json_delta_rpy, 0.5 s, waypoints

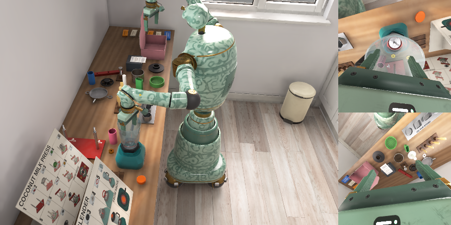R 411 1 452, 0 0 -100, 0 100 0, 110. L 149 648 238, 1 1 -100, 1 100 1, 79. Base. Camera -495 1497 1285, 34 -67 -66, -88 -48 4

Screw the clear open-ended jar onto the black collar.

{"right": {"position": {"x": -0.2, "y": 0.4, "z": 0.1}}, "left": {"position": {"x": -2.6, "y": -0.5, "z": -3.9}, "rotation": {"roll": -0.5, "pitch": 0.6, "yaw": -63.2}, "grip": 0.74}}
